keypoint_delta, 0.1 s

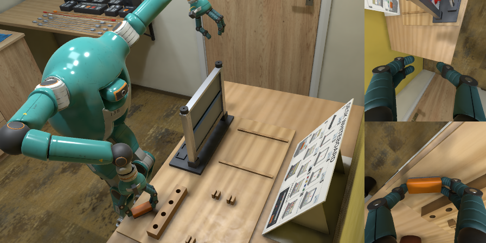R -273 945 676, 6 99 -12, 90 0 43, 65, tips 0 -43 146, 12 39 147, -12 39 147. L 41 641 1269, 40 89 -21, -78 46 43, 45, tips 0 32 146, 12 -30 146, -12 -31 147. Base. Camera 980, -9 65 75, 99 14 0

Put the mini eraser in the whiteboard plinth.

R500494500513500506487500494t500514499i500488499m500489499 Lt500499500i500500500m500501500 B500500500
